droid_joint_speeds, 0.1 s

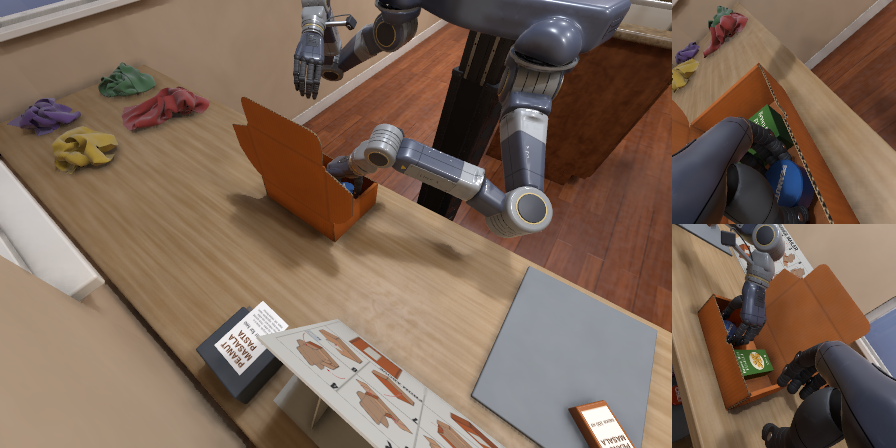R joints 75 58 -42 126 93 -93 -18, 376 -221 200, 29 11 -95, 56 79 26, 42, tips 15 19 124, 21 75 125, 4 75 125, -13 75 121, -27 78 109. L joints 35 65 -77 97 80 -70 -23, 446 14 41, 0 0 -100, -20 98 0, 46, tips 15 -13 125, 21 -73 126, 4 -75 126, -13 -67 121, -27 -70 109. Torso joints 533. Base. Camera 812 475 638, -36 -50 -79, -79 61 -2

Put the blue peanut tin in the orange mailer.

[0.00, 0.00, 0.00, 0.00, 0.00, 0.00, 0.00, 0.57, 0.000, 0.000, 0.000, 0.000, 0.000, 0.000, 0.000, 0.000, 0.000, 0.000, 0.000, 0.000, 0.000, 0.000, 0.000, 0.02, -0.10, -0.08, -0.02, -0.08, 0.07, -0.05, 0.67, 0.000, 0.000, 0.000, 0.000, 0.000, 0.000, 0.000, 0.000, 0.000, 0.000, 0.000, 0.000, 0.000, 0.000, 0.000, 0.000, 0.000, 0.000, 0.00]
